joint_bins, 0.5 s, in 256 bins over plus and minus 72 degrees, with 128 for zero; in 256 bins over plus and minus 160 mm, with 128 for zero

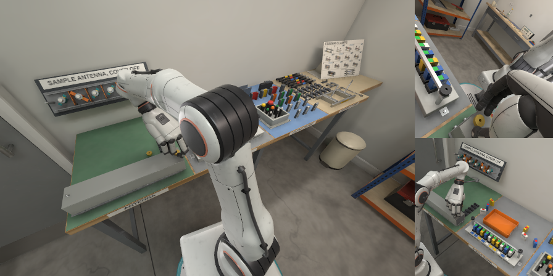R joints -23 17 90 -63 142 112, 463 121 117, -1 0 -100, -81 -58 1, 32, tips 21 40 176, 34 94 178, 9 94 178, -14 57 93, -30 56 84. Torso joints 394. Base. Camera 19 131 611, 67 -23 -71, -32 -95 0

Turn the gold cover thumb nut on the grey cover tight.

109 100 161 122 72 92 61 128 128 128 128 128 128 128 128 128 128 128 128 128 128 128 128 128 128 128
